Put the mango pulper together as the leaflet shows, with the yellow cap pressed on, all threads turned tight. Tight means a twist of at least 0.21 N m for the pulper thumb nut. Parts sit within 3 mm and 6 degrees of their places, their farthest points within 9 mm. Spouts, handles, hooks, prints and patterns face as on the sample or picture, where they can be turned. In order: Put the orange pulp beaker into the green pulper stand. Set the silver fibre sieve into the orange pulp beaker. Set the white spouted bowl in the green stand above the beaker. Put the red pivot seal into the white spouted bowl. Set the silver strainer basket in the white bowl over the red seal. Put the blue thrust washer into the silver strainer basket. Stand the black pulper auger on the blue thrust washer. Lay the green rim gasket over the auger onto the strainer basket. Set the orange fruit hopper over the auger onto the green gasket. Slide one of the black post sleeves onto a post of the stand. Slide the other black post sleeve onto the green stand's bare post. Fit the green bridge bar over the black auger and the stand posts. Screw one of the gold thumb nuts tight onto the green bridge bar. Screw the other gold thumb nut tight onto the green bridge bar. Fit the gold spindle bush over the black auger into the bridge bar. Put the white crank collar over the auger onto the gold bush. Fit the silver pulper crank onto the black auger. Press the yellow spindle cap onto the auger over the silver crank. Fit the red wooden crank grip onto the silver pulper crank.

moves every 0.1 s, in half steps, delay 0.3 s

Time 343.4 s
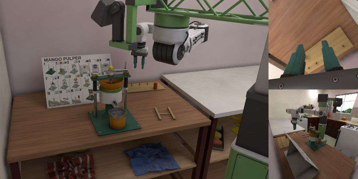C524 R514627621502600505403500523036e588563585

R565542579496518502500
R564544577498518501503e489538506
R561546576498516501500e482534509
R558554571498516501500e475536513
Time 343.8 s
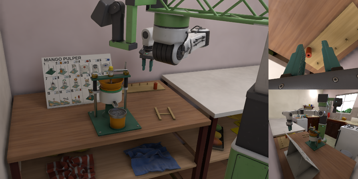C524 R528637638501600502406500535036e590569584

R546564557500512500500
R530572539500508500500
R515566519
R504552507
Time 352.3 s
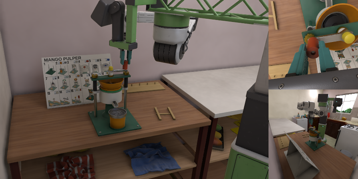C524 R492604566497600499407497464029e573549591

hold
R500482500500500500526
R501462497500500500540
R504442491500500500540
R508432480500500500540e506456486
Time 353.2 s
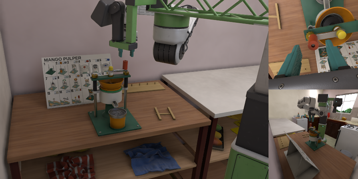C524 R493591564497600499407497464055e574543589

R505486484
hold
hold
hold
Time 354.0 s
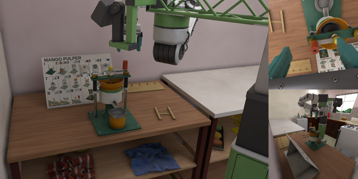C524 R496583556497600499407497464094e575536586

hold
hold
hold
hold
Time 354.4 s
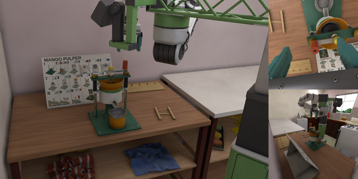C524 R496583556497600499407497464094e575536586

done
